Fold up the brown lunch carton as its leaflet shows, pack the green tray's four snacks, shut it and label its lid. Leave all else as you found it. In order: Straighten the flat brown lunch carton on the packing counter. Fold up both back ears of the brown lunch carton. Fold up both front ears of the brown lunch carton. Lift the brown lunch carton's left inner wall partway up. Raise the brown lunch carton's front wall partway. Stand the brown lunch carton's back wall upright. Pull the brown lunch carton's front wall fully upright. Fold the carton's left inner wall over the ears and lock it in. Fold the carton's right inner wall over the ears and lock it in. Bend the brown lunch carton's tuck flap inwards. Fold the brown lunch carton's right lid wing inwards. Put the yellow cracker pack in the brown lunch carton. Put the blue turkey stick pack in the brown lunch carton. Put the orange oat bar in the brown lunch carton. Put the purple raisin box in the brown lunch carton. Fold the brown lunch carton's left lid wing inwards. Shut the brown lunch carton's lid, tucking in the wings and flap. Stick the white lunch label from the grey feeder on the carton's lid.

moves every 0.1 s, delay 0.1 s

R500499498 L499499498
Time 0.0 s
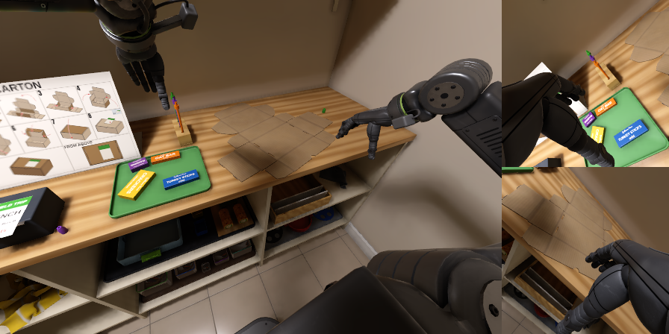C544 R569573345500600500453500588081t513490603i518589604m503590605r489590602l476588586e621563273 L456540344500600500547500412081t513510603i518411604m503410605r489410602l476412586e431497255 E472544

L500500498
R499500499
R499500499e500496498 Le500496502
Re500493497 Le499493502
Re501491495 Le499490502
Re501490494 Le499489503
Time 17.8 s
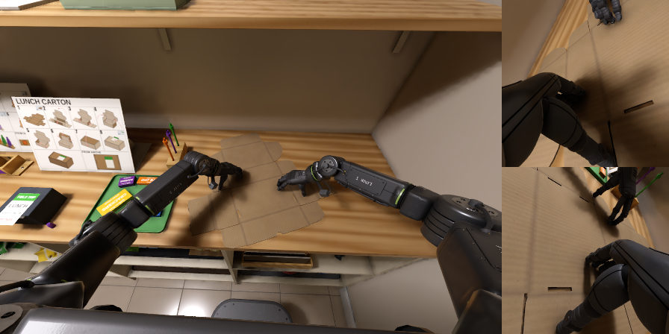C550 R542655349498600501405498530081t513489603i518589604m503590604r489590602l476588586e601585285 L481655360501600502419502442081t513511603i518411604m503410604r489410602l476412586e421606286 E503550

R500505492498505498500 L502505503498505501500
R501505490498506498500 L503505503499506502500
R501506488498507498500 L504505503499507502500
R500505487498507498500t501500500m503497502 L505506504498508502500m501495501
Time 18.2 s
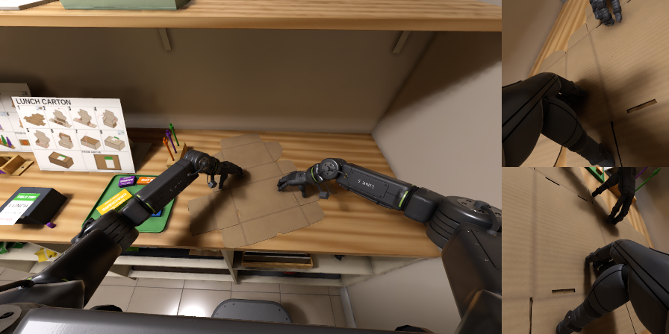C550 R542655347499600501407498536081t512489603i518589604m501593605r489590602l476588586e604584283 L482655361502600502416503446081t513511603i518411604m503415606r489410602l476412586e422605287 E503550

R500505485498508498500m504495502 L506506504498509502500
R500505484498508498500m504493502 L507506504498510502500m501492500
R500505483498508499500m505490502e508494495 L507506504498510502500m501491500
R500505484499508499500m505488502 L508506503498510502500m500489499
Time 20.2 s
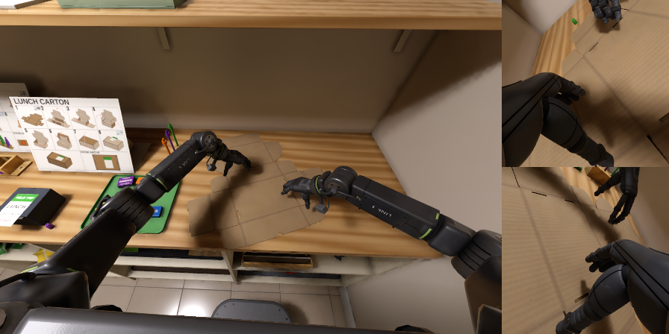C550 R541644334500600500421500561081t513489603i518589604m504585606r489590602l476588586e611591268 L488644366500600500404500473081t512510603i518411604m503410606r489410602l476412586e429597297 E503550

Rm500503499
hold
hold
hold
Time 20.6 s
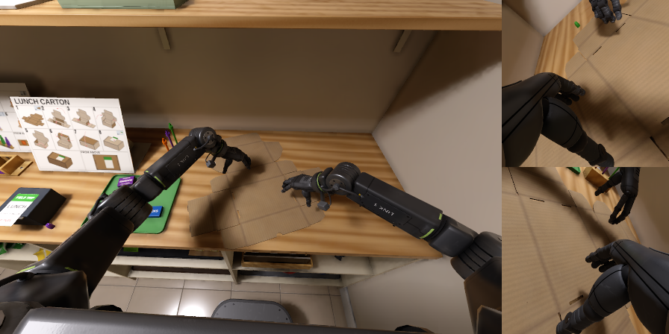C550 R541643334500600500421500561081t513489603i518589604m504590605r489590602l476588586e611591267 L488643366500600500404500473081t512510603i518411604m503410606r489410602l476412586e429597297 E503550

hold
L499499498
hold
L499499498
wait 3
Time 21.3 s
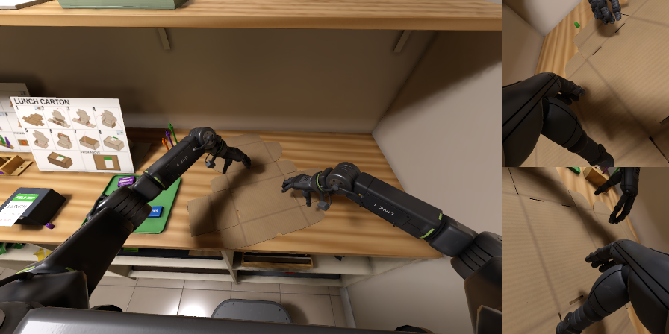C550 R541643334500600500421500561081t512489603i518589604m504590605r489590602l476588586e611591267 L488643365500600500404500473081t512510603i518411604m503410606r489410602l476412586e429597297 E503550

Lm500501500
Li498500500m500515499r500507501l500501501
Li497500500m501539488r500532497l501517506
Li496500500m502549468r501553476l505544499
Li497500500m502536462r502548460l506553476
Li498500500m501516472r502525458l504537460
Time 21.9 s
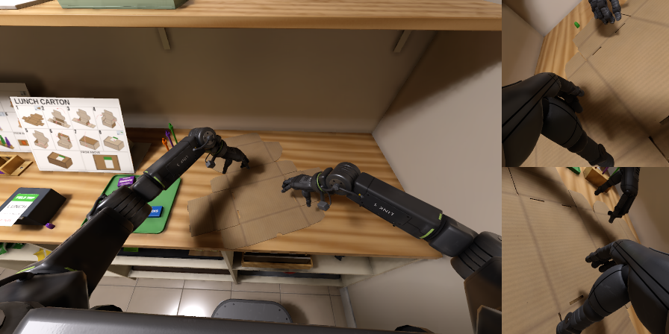C550 R541643334500600500421500561081t512489603i518589604m504590605r489590602l476588586e611591267 L488643365500600500404500473065t512510603i514411604m504455586r491453591l479442591e429597296 E503550

Lr500506475
Lm500502494r500500490l500499485
Lm500501495r500499497l500499495
Rm500499500 Lr501500498
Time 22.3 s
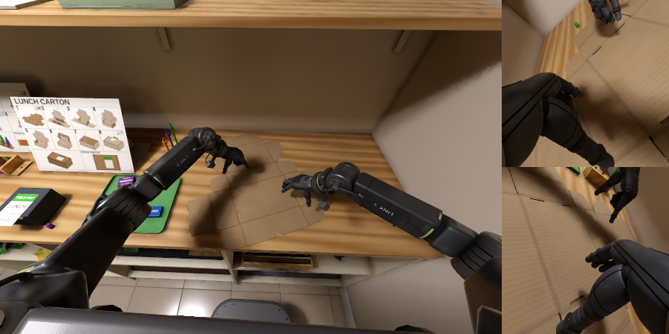C550 R541643334500600500421500561081t512489603i518589604m504590605r489590602l476588586e611591267 L488643365500600500404500473060t512510603i513411604m505464565r491467557l482467552e429597296 E503550

Ri498500500m500487500r500493501l500499501
Ri497500500m500460488r500468497l501483506 Lr500500499
Ri496500500m501453471r501447476l505456499
Ri497500500m502463460r502453458l506447476
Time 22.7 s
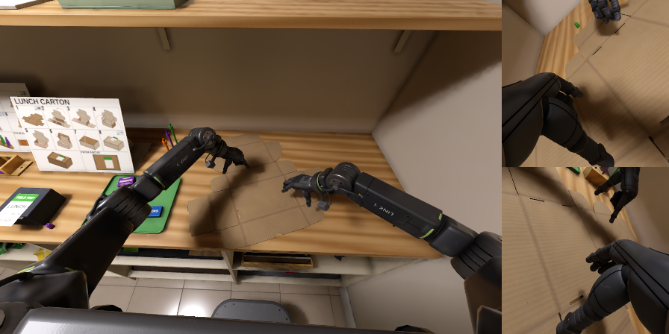C550 R541643334500600500421500561074t512489603i516589604m503563601r489570602l477579590e611591267 L488643365500600500404500473060t512510603i513411604m505464562r492467555l482467551e429597296 E503550

Ri498500500m502483468r502475460l504463460
Rm501495484r501495477
Rm500499495r500500491l500501485
Rr500500495l501501495
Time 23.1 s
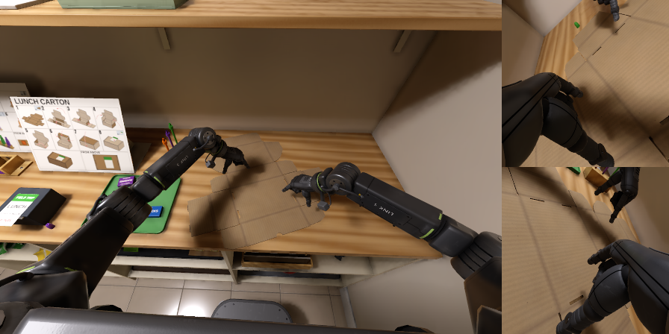C550 R541643334500600500421500561061t513489603i513589604m505537563r492534559l482532553e611591267 L488643365500600500404500473060t512510603i513411604m505464562r492466555l482467551e429597296 E503550

R504501499501498501500t500509500i499495501 L495501497500497499500t500492500i499505501
R512503498501493502500t500513496i499490498 L485504494501493498500t500488497i499510499
R519506498501488503500t500516489i500489496l500500499 L477506491501489498500t500485491i500511496
R523506498502486503500t500513488i500488489 L472507490502487497500t500487487i500512488
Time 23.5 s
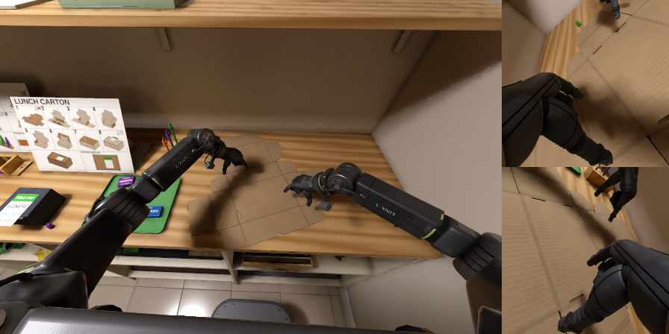C550 R544644334499600500418499557046t513500602i512581604m505537563r492533556l483533551e612590266 L485643364501600501405501468047t512501603i512419605m505464562r492466555l482467551e424599293 E503550

R524507498502485503500t500508494i500489493 L472508490502486497500t501490493i501511493
R525507497502485503500t500512499i501484496m500500498r500501498l500500498 L471508491502486497500t501487499i502516496m500500498r500500498l501500498
R525508497501485503500t500501498i500500497m500500499r500501500l500499500 L472508490501486497500t500500498i500500497m500499500r500500501l501500500
R525507498502485503500t500502498i500500499 L472508490501486497500t500498499i500501499r500499500l501500500
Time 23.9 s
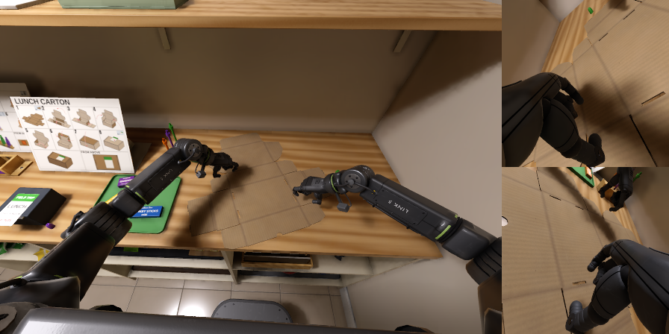C550 R552646334495600502409494541025t513513594i513565596m505537562r492534555l482533549e615588264 L475646362504600503412506453024t513486595i514435596m505464561r492466555l482467550e415602285 E503550

R524508498502485503500t501510498i502491497m500500499r500500499l500500499 L473509491501487497500t500489497i501510496m500500499r500499499l500500499
R524509498502486503500t500497499i500501497m500500501r500499501l500501500 L475511491501488497500t500503498i500499497m500500501r500500501l499500500
R520512498501488502500 L481514493501490497500t500496498i500504497m500501500r500501500l500500499
R513517498501492501500r500500501 L489518495t500508498i499492498m500500501l500500501
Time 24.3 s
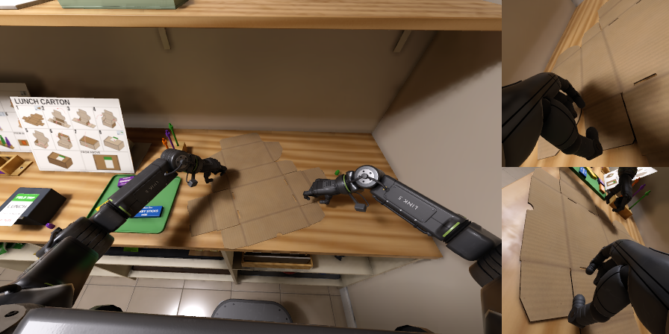C550 R561649333490599502403490524021t513516592i514563593m505537562r492534555l482533549e615589263 L466650359508600505421509440020t513483592i514438592m505463562r492466555l482467550e409604277 E503550

R506518499 L495518498
R502517499500498500500 L498515499i499495500
R500513499 L499512499
R499510499 L500509499
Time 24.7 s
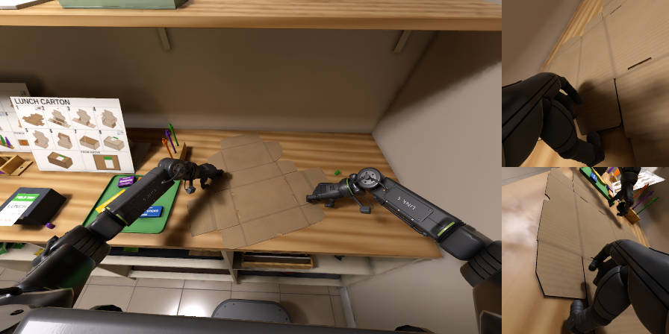C550 R563656333489599502402489518030t513510591i513569592m505537563r492534555l482533550e612592264 L464656358509599506423510437029t513489590i513432591m505463562r492467555l482467550e409605276 E503550

R500508499 L500507499t499501500
R500507499 L500506499
R500505499 L500505499
Lt500501500
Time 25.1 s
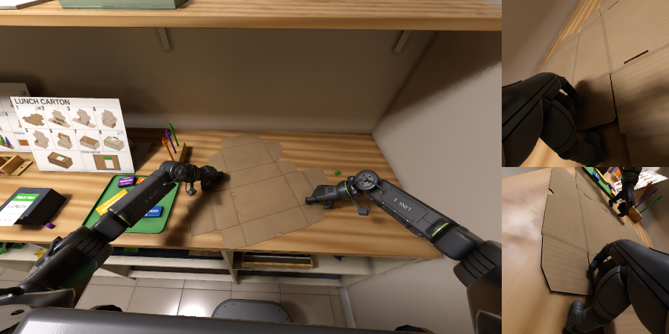C550 R564658334489599502402489518030t513510591i513569592m505537563r492534555l482533550e612593265 L464658359508599506423511437029t513489590i513432592m505463562r492467555l482467550e410606277 E503550

hold
L500504500500500500500
Lt501502501
hold
R497503499 L502503500
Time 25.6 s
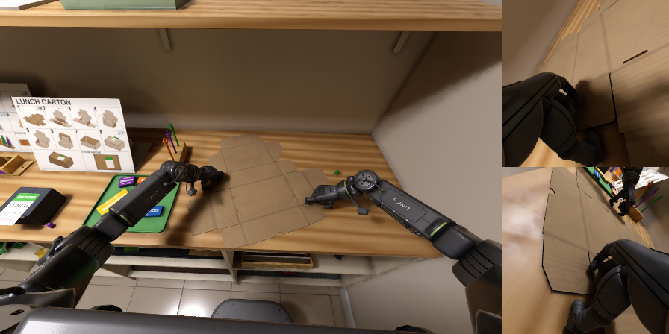C550 R564658334490599502402490518029t513511591i513569591m505537563r492534555l482533550e611593266 L464658359508599506423510437029t513489591i513432592m505463562r492467555l482467550e411606277 E503550

R494502498t501498500 L505502501
R491501496500501501500 L508501503t500502500
R489501493500502501500 L510501505500502500500
R491502489500504501500 L509502506500504500500t501501500
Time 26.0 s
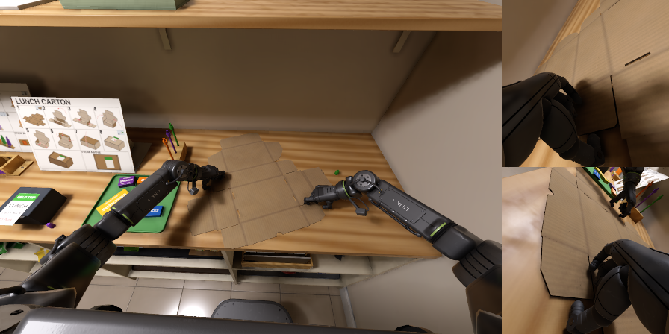C550 R561658333490599503402490519030t512510591i513569591m505537563r492534555l482533550e612593264 L466658360508600506423510437031t512491591i513432592m505463562r492467555l482467550e412606278 E503550

R493502488500505501500 L507501506501505499500
R495502486500506500500 L506502506501506499500
R495502486500506500500 L505502507500506499500t501499500
R495502485500507500500t503500500 L505502509500507500500
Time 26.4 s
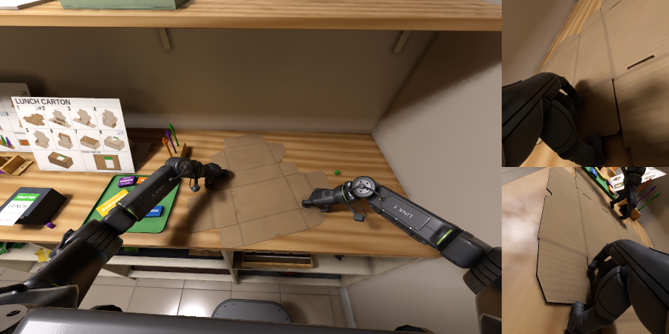C550 R560658329491599504404490526031t512510591i513569591m505537563r492534555l482533550e615592261 L468658362508599506419510442032t513492591i513432592m505463562r492467555l482467550e415605282 E503550

R495502485499507501500 L506502509500507500500t500498500
R495502484499508501500 L507502510501508500500
R494502484500508501500 L507502509500508499500
R493502484500508501500t503500500 L507502510500508499500t500498500
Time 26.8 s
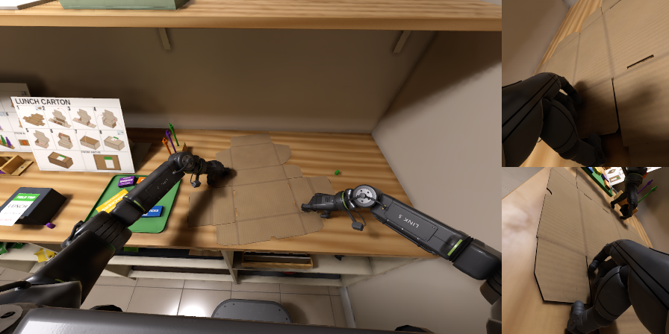C550 R558658324491599504407490534030t512510591i513569591m505537563r492534555l482533550e617590256 L470658366508600505414510450030t513490591i513432592m505463562r492467555l482467550e419604286 E503550

R493502484500508501500t503500500 L507502509500508499500
R493502484500508501500 L507502509501508500500t499499499
R493502485500508501500t503499500 L508502508501508500500
R493502486500507501500 L507501507500507500500
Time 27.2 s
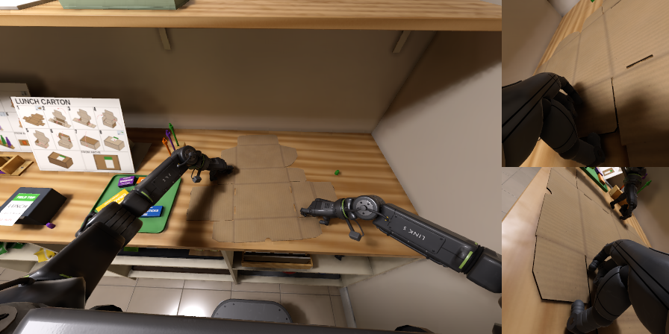C550 R556658319491599505410490543029t512511591i513569591m505537563r492534555l482533550e620588252 L472658369509600504410510459029t513489590i513432592m505463562r492467555l482467550e425602291 E503550

R493502487500506501500 L507501507500506499500
R493502488499506501500t503499500 L506501506500506499500
R494501490499505501500 L506501505500505500500
R497499492500504501500t504498500 L503501503500504500500t500501500
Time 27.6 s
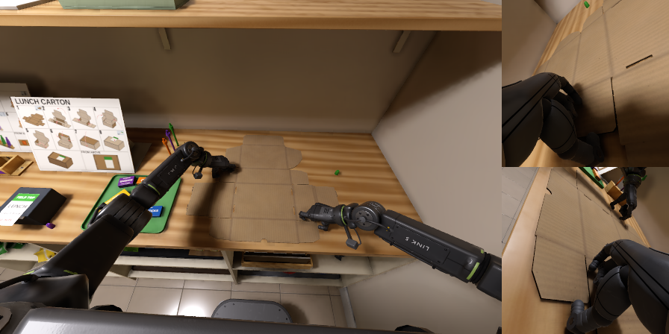C550 R554658316491599506414489549029t513511591i513569591m505537563r492534555l482533550e621588250 L474658371510599503407510465029t512489590i513432592m505463562r492467555l482467550e430600295 E503550

R502495494 L500500501
R506486498500501500500 L496496500
R507473504500501500500t499500500 L494491500t500501500
R506469516500502500500t497501500 L494484499
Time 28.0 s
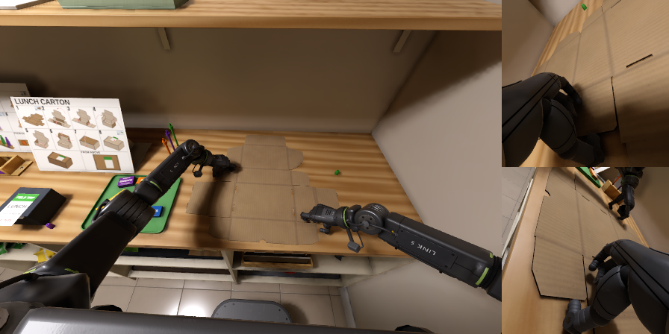C550 R556654315491599506415489551031t516509591i513569591m505537563r492534555l482533550e622584248 L474657372510599503406510467030t513490591i513432592m505463562r492467555l482467550e429599295 E503550

R505475534500504500500 L494479499
R504484549500505500500e488508528 L495477499500497500500
R504490559500506500500 L495478502500493500500
R504493561500507500500 L496481503500490500500
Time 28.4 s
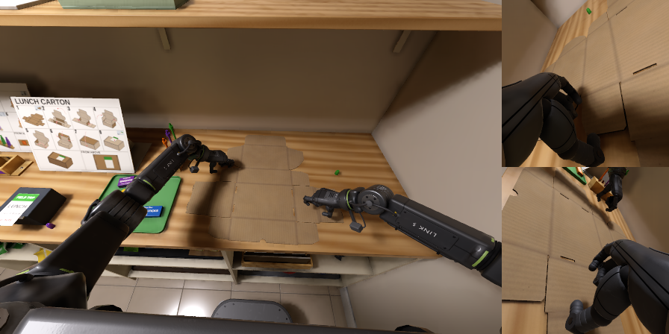C550 R558647330491599506418489556030t513510591i513569591m505537563r492534555l482533550e620586256 L472650372509600503407510464030t513490591i513432592m505463562r492467555l482467550e425598294 E503550

R504493562501507500500 L497486503500488499500
R504493561501507499500 L498489502500488499500
R504493561501507499500 L497491502500488500500
R504493561501507499500 L498492502501488500500
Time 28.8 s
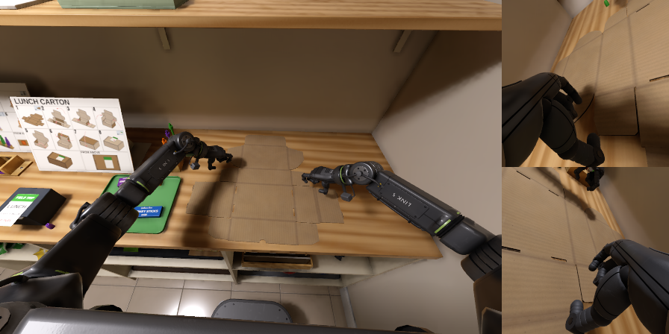C550 R560645352491599506422489562030t513510591i513569591m505537563r492534555l482533550e611590269 L471645373509599505414510451030t513490591i513432592m505463562r492467555l482467550e421598292 E503550

R504493561501507500500 L498493503501487500500
R503494550501506500500 L498494502500489500500
R501496529
hold
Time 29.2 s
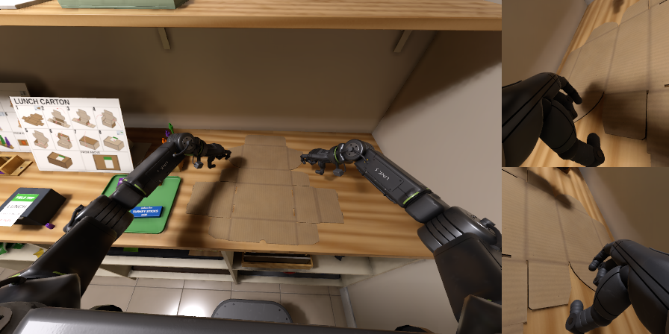C550 R561643370491599507427489567030t513510591i513569591m505537563r492534555l482533550e600590281 L471644374508599506421510440030t513490591i513432592m505463562r492467555l482467550e419598291 E503550

hold
hold
hold
hold
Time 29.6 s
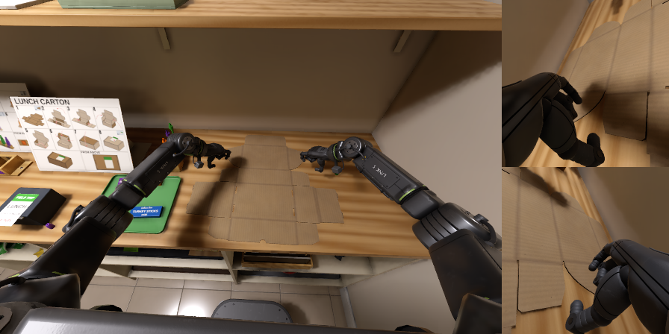C550 R561643370492599508427489567030t513510591i513569591m505537563r492534555l482533550e600590282 L471643374508599506421510439030t513490591i513432592m505463562r492467555l482467550e419598291 E503550

R500500500
R501501500 L500499500
hold
hold
